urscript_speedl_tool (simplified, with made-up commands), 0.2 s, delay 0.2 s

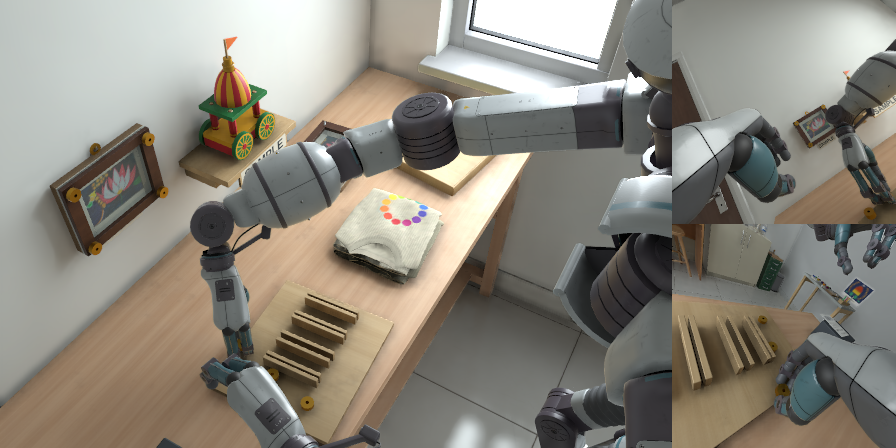R -205 1080 756, 1 100 0, 15 0 -99, 16, tips 22 41 152, 33 78 154, 9 77 153. L -172 865 517, -56 64 53, 46 77 -44, 24, tips 21 -35 153, 30 -80 155, 6 -80 155. Base. Camera 1112, -1 71 71, 100 1 0

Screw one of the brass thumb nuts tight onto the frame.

right: speedl(in_tool([0.006, -0.004, -0.080, 0.00, 0.00, 0.00]), a=5)
right: rq_move(252)
right: set_thumb([0.000, 0.000, 0.000])
right: set_index([-0.002, -0.005, -0.003])
right: set_middle([0.000, -0.005, 0.000])
left: speedl(in_tool([0.000, 0.000, 0.000, 0.00, 0.00, 0.00]), a=5)
left: rq_move(203)
left: set_thumb([0.000, 0.000, 0.000])
left: set_index([0.000, 0.000, 0.000])
left: set_middle([0.000, 0.000, 0.000])
set_base([0.000, 0.000, 0.00])
